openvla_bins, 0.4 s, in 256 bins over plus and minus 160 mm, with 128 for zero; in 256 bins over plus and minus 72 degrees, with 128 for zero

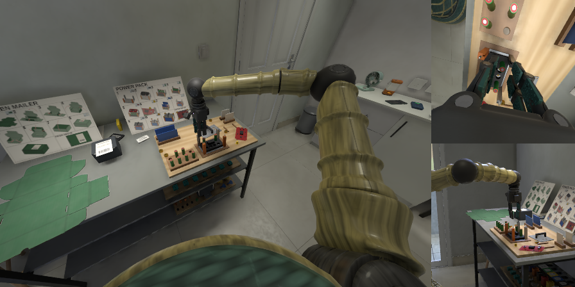R -83 -68 776, -1 73 68, -48 -60 64, 30. Camera 618, 0 -74 -67

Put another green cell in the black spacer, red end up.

77 164 113 127 128 127 68
